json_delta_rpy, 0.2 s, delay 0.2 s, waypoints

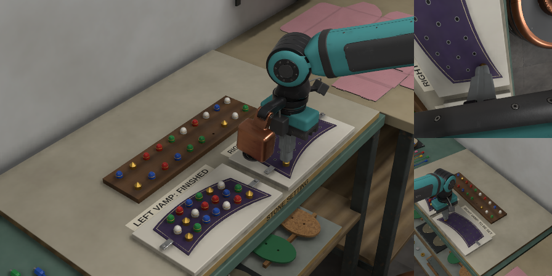R 401 255 859, 0 0 -100, -94 -33 0, 0. Camera -405 901 1648, 70 -40 -59, -51 -86 -3

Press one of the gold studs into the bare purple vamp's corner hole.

{"arm": {"position": {"x": 15.4, "y": 5.2, "z": 13.3}, "rotation": {"roll": -0.4, "pitch": 0.4, "yaw": 0.0}, "grip": 0.22}}
